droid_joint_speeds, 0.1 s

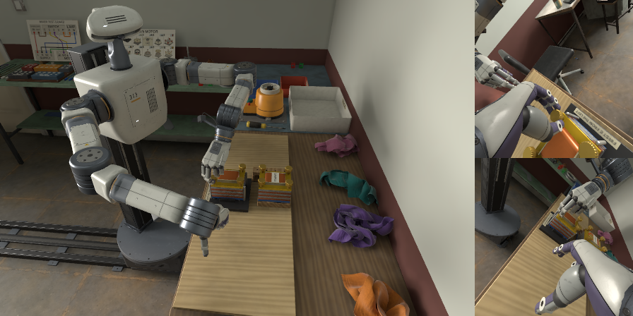R joints 92 34 -94 39 129 -100 -106, 627 -298 143, 0 0 -100, -41 91 0, 96, tips 15 -10 123, 24 103 125, 6 105 125, -10 40 66, -21 39 60. L joints 91 20 -93 94 101 -53 -18, 494 -82 134, 1 1 -100, -4 100 1, 17, tips 16 -30 124, 23 -62 125, 6 -62 125, -10 -41 56, -22 -42 51. Torso joints 614. Base. Camera 963 -698 807, -41 68 -61, 86 50 -2

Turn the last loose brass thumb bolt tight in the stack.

[0.00, 0.00, 0.00, 0.00, 0.00, 0.00, 0.00, 0.00, 0.000, 0.000, 0.000, 0.000, 0.000, 0.000, 0.000, 0.000, 0.000, 0.000, 0.000, 0.000, 0.000, 0.000, 0.000, -0.27, -0.46, 0.40, -0.96, 0.78, -1.22, -2.19, 0.98, -0.010, 0.001, 0.001, 0.000, 0.000, 0.000, 0.000, 0.000, 0.000, 0.004, -0.017, -0.008, 0.000, 0.000, 0.000, 0.001, 0.000, 0.000, 0.00]
